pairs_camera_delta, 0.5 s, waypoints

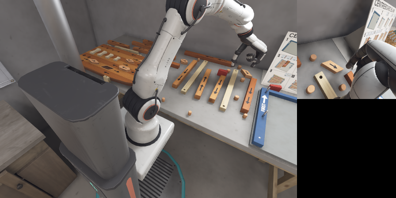R 568 -206 868, 1 73 69, 100 4 -6, 61, tips 21 8 177, 21 119 178, 9 61 105, -14 57 94, -30 55 84. Base. Camera 1409, -1 -73 -69

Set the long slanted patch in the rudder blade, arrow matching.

grip=-26 thumb thumb_x=+0 thumb_y=+20 thumb_z=+0 index index_x=+0 index_y=-16 index_z=+0 middle middle_x=+0 middle_y=+0 middle_z=+0 ring ring_x=+0 ring_y=+0 ring_z=+0 little little_x=+0 little_y=+0 little_z=+0 | base forward=+0 left=+0 turn_left=+0.0
